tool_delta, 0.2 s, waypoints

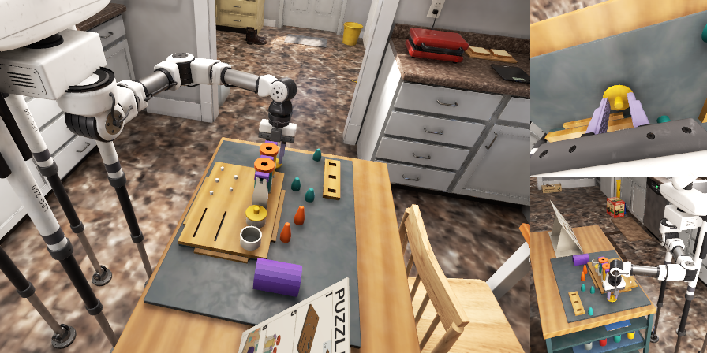R 72 636 823, -4 98 -21, 98 0 -18, 32. Base. Camera 672, 4 66 75, 100 -7 0

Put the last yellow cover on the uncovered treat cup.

R499500493500501500468 B500500500
